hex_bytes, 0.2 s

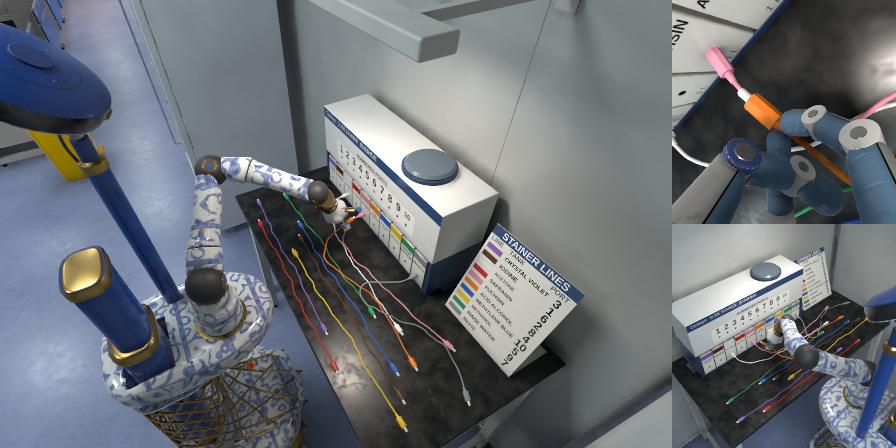R 3 974 989, 35 87 35, -62 49 -62, 14, tips 0 28 100, 9 1 143, -8 0 144. Base. Camera 1892, -2 70 71, 100 3 0

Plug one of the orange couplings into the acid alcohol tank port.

9187E185D7FE8AA94CEC6800800800800800800800800800800800800
